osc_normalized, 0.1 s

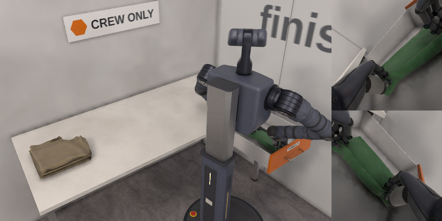R 413 -75 687, 5 -5 -100, 100 2 5, 2, tips 13 40 123, 22 57 126, 3 58 126, -13 53 123, -27 52 109. L 447 132 688, 28 7 -96, -94 24 -26, 0, tips 22 -48 121, 20 -63 127, 5 -54 124, -12 -52 122, -28 -54 109. Base. Camera -1077 -684 1877, 57 64 -51, 72 -69 -4

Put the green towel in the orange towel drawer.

[-0.009, 0.001, -0.001, 0.002, 0.018, 0.001, 1.00, -0.003, -0.019, 0.020, 0.004, 0.005, 0.011, 0.002, 0.002, 0.007, 0.000, 0.000, 0.000, -0.001, 0.006, 0.000, -0.010, -0.001, -0.001, 0.000, 0.021, 0.001, 1.00, -0.005, 0.022, 0.024, -0.004, -0.016, 0.013, 0.000, 0.000, 0.000, 0.000, 0.000, 0.000, 0.000, 0.000, 0.000, 0.000, 0.000, 0.000]
